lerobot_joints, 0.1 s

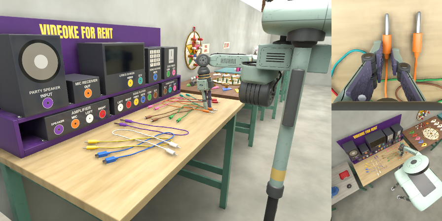R joints 98 100 -81 125 108 -99 -149, 506 -217 21, -16 1 -99, 6 100 0, 13. Torso joints 561. Base. Camera 93 906 369, 49 -82 -31, -86 -52 1
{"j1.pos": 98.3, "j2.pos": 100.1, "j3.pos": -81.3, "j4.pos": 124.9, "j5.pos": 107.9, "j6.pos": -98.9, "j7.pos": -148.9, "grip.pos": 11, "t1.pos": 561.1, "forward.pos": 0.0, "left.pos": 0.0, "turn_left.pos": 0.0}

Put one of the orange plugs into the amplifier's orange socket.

{"j1.pos": 98.1, "j2.pos": 100.3, "j3.pos": -80.9, "j4.pos": 125.0, "j5.pos": 108.4, "j6.pos": -99.1, "j7.pos": -148.5, "grip.pos": 0, "t1.pos": 561.1, "forward.pos": -0.2, "left.pos": 0.2, "turn_left.pos": 0.0}
